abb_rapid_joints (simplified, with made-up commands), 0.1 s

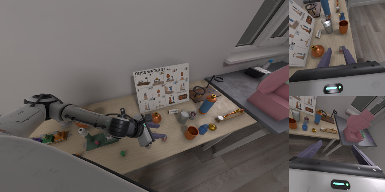R joints -26 34 76 132 -101 87 -43, 336 -514 1056, 83 1 -55, 28 -87 41, 128. L joints 51 48 -89 133 21 -54 -132, 384 24 847, 46 -52 -72, -75 -66 0, 46. Torso joints 371. Base. Head 20 46. Camera 146 27 1341, 66 23 -72, 33 -94 0
T_ROB_R: MoveAbsJ [-25.6,33.6,76.0,131.9,-100.6,87.4,-43.2], v10, fine, tool0;
T_ROB_R: g_MoveTo 128.0;
T_ROB_L: MoveAbsJ [51.5,47.5,-88.7,132.8,21.1,-54.4,-131.9], v10, fine, tool0;
T_ROB_L: g_MoveTo 45.8;
Set_torso [370.5];
Set_base [0.0,0.0,0.0];
Set_head [19.5,45.7];

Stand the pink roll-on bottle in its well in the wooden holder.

T_ROB_L: MoveAbsJ [54.3,47.9,-91.4,130.9,26.7,-49.1,-138.9], v150, fine, tool0;
